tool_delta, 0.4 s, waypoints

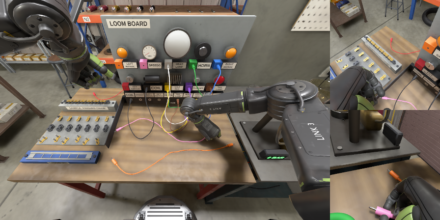R 236 536 338, 28 92 27, 69 1 -72, 1, tips 18 34 106, 19 56 108, 7 44 66, -10 41 59, -21 40 54. L -185 223 336, 43 86 29, 87 -31 -37, 11, tips 18 -29 107, 18 -65 108, 6 -44 74, -10 -40 67, -21 -39 59. Base. Head 0 47. Camera 541, 0 73 68, 100 0 0

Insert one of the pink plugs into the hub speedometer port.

R528499434514498494499t501508496i501493497m500501497r500501497l500501498 L500500500500500500501t500500500i500500500m500500500r501500500l499500500 B500500500 E501500
